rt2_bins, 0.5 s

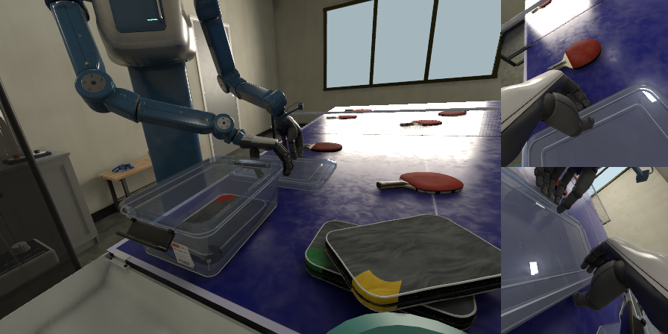R 441 401 35, 35 20 -92, 0 98 21, 65, tips 19 22 176, 30 108 178, 6 108 178, -18 109 173, -39 112 155. L 249 578 35, 28 -4 -96, 69 -69 23, 28, tips 21 -42 176, 30 -91 178, 6 -92 178, -18 -92 173, -39 -94 155. Camera 1272 128 391, -92 20 -34, 24 96 -10

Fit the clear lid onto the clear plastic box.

0 128 128 124 128 128 128 145 130 130 128 128 128 128 128 128 128 128 128 128 128 128 128 128 128 125 128 128 128 207 128 128 128 128 129 127 128 129 128 128 128 128 128 128 128
